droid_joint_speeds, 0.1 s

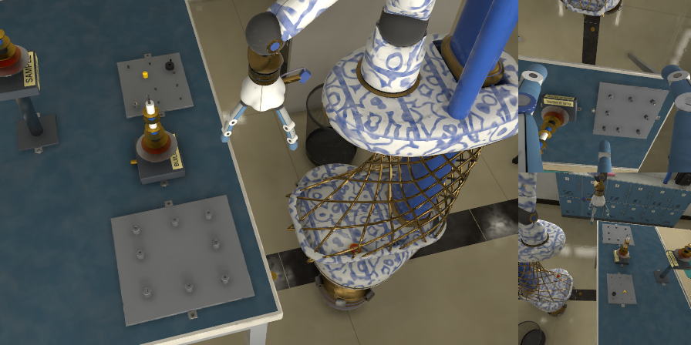R joints -60 17 -43 108 14 59 -57, 432 171 1053, 0 1 -100, 35 94 1, 142, tips 0 -83 147, 70 41 146, -71 40 147. Torso joints 566. Base. Camera 658 949 2028, -16 -55 -82, -97 24 3

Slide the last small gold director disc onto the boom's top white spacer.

[-0.10, -0.03, -0.04, 0.11, 0.00, -0.09, 0.34, 0.07, 0.000, 0.065, 0.000, -0.052, -0.031, 0.001, 0.051, -0.033, -0.001, 0.000, 0.000, 0.000, 0.00]
